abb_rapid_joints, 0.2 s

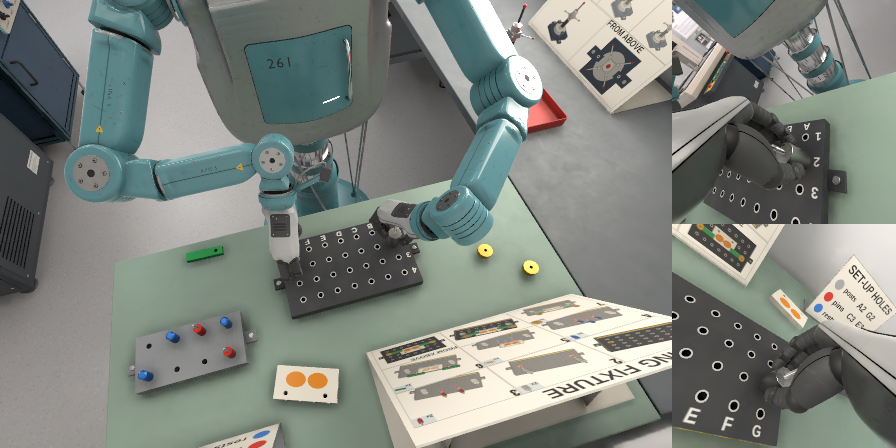R joints 60 30 -83 120 19 -100 97, 435 -107 53, 0 0 -100, 96 -27 0, 24, tips 14 27 125, 24 65 125, 7 65 126. L joints 63 23 -64 75 94 -96 -95, 435 102 54, 0 0 -100, 79 62 0, 23, tips 16 -27 124, 23 -65 125, 7 -65 125. Torso joints 307. Base. Camera 759 -77 719, -50 9 -86, 25 97 -4
T_ROB_R: MoveAbsJ [60.0,30.5,-82.9,119.5,19.4,-100.5,96.6], vmax, fine, tool0;
T_ROB_R: g_MoveTo 23.6;
T_ROB_R: Set_thumb [14.3,26.7,124.5];
T_ROB_R: Set_index [24.2,65.2,125.3];
T_ROB_R: Set_middle [6.7,65.5,125.5];
T_ROB_L: MoveAbsJ [63.2,22.8,-63.9,75.5,94.0,-95.7,-94.7], vmax, fine, tool0;
T_ROB_L: g_MoveTo 23.3;
T_ROB_L: Set_thumb [15.7,-26.8,124.3];
T_ROB_L: Set_index [23.4,-64.9,125.4];
T_ROB_L: Set_middle [6.6,-65.2,125.3];
Set_torso [306.9];
Set_base [0.0,0.0,0.0];

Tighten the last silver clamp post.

T_ROB_R: MoveAbsJ [63.3,39.5,-86.0,122.8,22.5,-79.9,77.6], vmax, fine, tool0;
T_ROB_R: g_MoveTo 31.1;
T_ROB_R: Set_thumb [14.3,23.0,124.5];
T_ROB_R: Set_index [24.2,68.0,125.3];
T_ROB_R: Set_middle [6.6,70.2,125.5];
T_ROB_L: MoveAbsJ [57.4,29.8,-59.4,86.1,91.1,-83.6,-73.8], vmax, fine, tool0;
T_ROB_L: g_MoveTo 31.3;
T_ROB_L: Set_thumb [15.7,-22.9,124.3];
T_ROB_L: Set_index [23.7,-70.5,125.3];
T_ROB_L: Set_middle [6.6,-69.2,125.3];
Set_base [-0.2,-0.1,0.0];
